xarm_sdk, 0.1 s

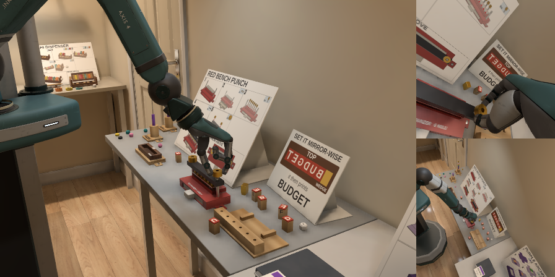R 447 368 95, 9 -7 -99, 63 78 0, 10, tips 15 30 124, 15 65 125, 6 45 63. Base. Camera 1037 -275 474, -66 68 -32, 73 68 -3
arm.set_servo_cartesian([446.9, 368.2, 95.5, 179.8, 6.5, 141.1])
arm.set_gripper_position(85)
arm.move_thumb(15.2, 30.3, 123.9)
arm.move_index(15.0, 64.6, 125.0)
arm.move_middle(6.2, 45.2, 63.0)
base.move(0.0, 0.0, 0.0)

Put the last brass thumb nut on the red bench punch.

arm.set_servo_cartesian([446.2, 368.3, 90.9, 179.8, 6.6, 141.0])
arm.set_gripper_position(0)
arm.move_thumb(16.3, 42.2, 121.0)
arm.move_index(16.6, 53.0, 121.8)
arm.move_middle(6.2, 44.4, 63.7)
base.move(0.3, 0.0, 0.0)
